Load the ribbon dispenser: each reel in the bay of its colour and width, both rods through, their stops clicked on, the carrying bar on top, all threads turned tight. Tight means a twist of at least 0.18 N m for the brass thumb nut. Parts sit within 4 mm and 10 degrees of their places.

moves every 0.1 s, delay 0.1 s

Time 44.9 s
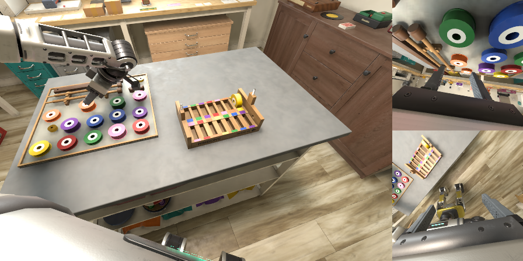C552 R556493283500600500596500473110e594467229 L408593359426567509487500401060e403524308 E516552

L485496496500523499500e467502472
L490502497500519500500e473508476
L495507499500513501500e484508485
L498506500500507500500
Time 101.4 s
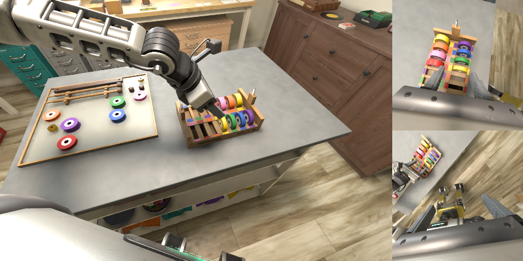C552 R556493283500600500596500473110e594467229 L509578333552582523533505406061e411515312 E516552

L449474494500499507500
L448476494500499507500
L447478494500499507500
L445480494500499507500
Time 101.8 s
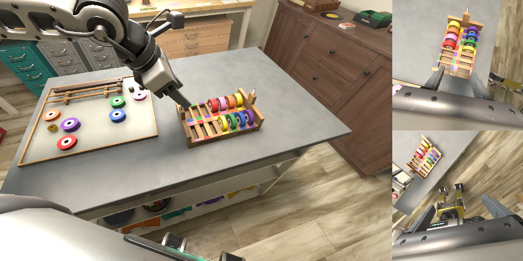C552 R556493283500600500596500473110e593467229 L486567330543587524534509406061e393515297 E516552

L445481494500498507500
L445482494500498507500
L444484494500499508500
L444487493500498509500
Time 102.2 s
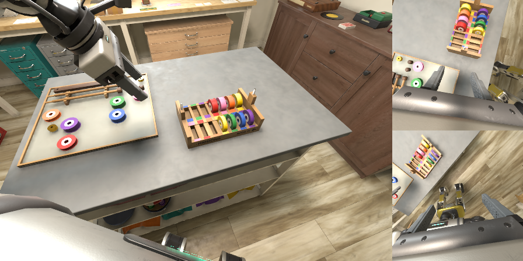C552 R556493283500600500596500473110e594467229 L461559327534591525534513407061e380523280 E516552

L446489494500498509500
L457495496500499508500
L471501497500499506500
L485502499
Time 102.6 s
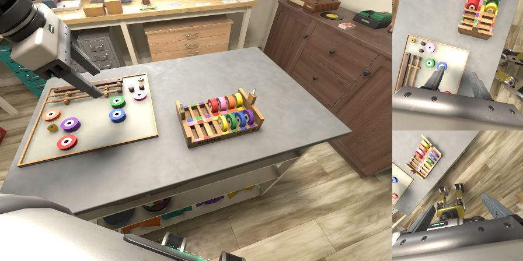C552 R556493283500600500596500473110e594467229 L444556325524594526535516408061e376528271 E516552

hold
hold
hold
B500500502
B500500509
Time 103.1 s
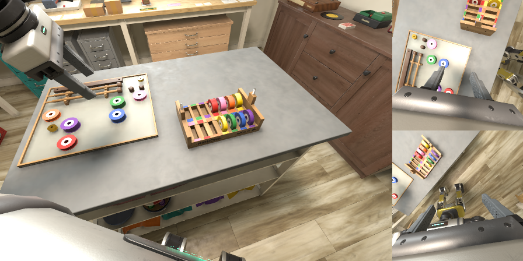C552 R556493283500600500596500473110e593467229 L442557325522594526535517408061e375530269 E516552

B500500519
B500500530
L499500500 B500500539
B500500547
